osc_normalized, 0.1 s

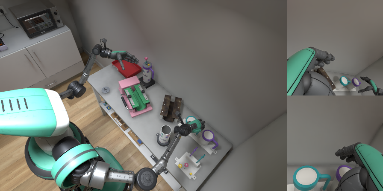R 702 -395 252, 40 20 -90, 83 -50 25, 96, tips 15 -12 123, 21 106 124, 4 106 125, -13 107 122, -28 104 102. L 579 86 542, 0 -94 -35, -100 -4 9, 96, tips 15 12 123, 21 -106 124, 4 -106 125, -13 -107 122, -28 -104 102. Base. Camera 112 -523 1265, 41 42 -81, 73 -69 1

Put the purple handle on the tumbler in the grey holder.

[-0.032, -0.012, -0.081, 0.071, 0.075, 0.029, -1.00, 0.000, 0.000, 0.000, 0.000, 0.000, 0.000, 0.000, 0.000, 0.000, 0.000, 0.000, 0.000, 0.000, 0.000, 0.000, 0.000, 0.000, 0.000, 0.000, 0.000, 0.000, -1.00, 0.000, 0.000, 0.000, 0.000, 0.000, 0.000, 0.000, 0.000, 0.000, 0.000, 0.000, 0.000, 0.000, 0.000, 0.000, 0.000, 0.000, 0.000]
